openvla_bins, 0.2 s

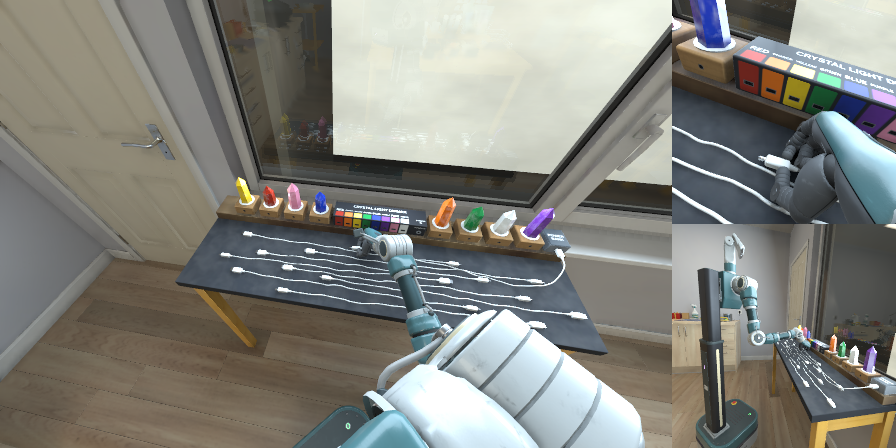R 77 89 852, -43 56 71, 15 -73 66, 1, tips 17 35 106, 18 58 108, 7 44 74, -10 40 65, -21 39 59. Base. Head -35 48. Camera 694, 0 -67 -75

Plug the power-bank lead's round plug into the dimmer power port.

128 128 128 128 128 128 0 129 137 122 130 120 122 128 128 128 128 128 127 128 128 127 128 128 128 128 128
